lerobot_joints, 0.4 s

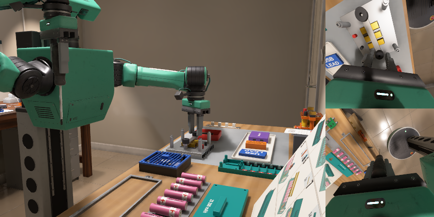R joints 156 71 -116 130 -51 105 -12, 333 -327 304, -1 0 -100, -95 32 1, 29. L joints 80 36 -79 109 84 -98 -49, 537 122 63, 0 0 -100, -86 51 0, 35. Torso joints 556. Base. Camera 877 -852 309, -43 89 -15, 90 44 -1
{"right_j1.pos": 155.7, "right_j2.pos": 71.1, "right_j3.pos": -116.4, "right_j4.pos": 130.3, "right_j5.pos": -50.9, "right_j6.pos": 105.4, "right_j7.pos": -12.0, "right_grip.pos": 26, "left_j1.pos": 80.5, "left_j2.pos": 35.7, "left_j3.pos": -78.7, "left_j4.pos": 109.0, "left_j5.pos": 84.4, "left_j6.pos": -97.5, "left_j7.pos": -48.6, "left_grip.pos": 32, "t1.pos": 556.3, "forward.pos": 0.0, "left.pos": 0.0, "turn_left.pos": 0.0}

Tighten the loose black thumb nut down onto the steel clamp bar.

{"right_j1.pos": 155.7, "right_j2.pos": 71.0, "right_j3.pos": -116.4, "right_j4.pos": 130.2, "right_j5.pos": -50.8, "right_j6.pos": 105.5, "right_j7.pos": -12.0, "right_grip.pos": 0, "left_j1.pos": 79.3, "left_j2.pos": 35.4, "left_j3.pos": -77.2, "left_j4.pos": 109.1, "left_j5.pos": 83.7, "left_j6.pos": -98.8, "left_j7.pos": 6.6, "left_grip.pos": 32, "t1.pos": 555.5, "forward.pos": 0.0, "left.pos": 0.0, "turn_left.pos": 0.0}
